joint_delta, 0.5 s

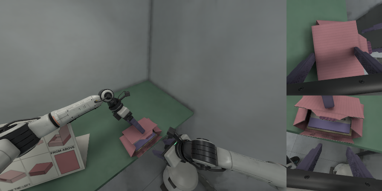R joints 32 49 -66 135 -150 72 37, 365 -90 52, 39 34 -86, 65 -76 -1, 71. L joints 59 31 -68 84 -88 73 -3, 471 39 73, -13 -54 -83, -69 -55 47, 115. Torso joints 404. Base. Head 0 40. Camera 155 0 583, 77 0 -64, 0 -100 0

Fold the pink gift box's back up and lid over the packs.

R506385466428463572525539 L500500500500499499500499 B500500500
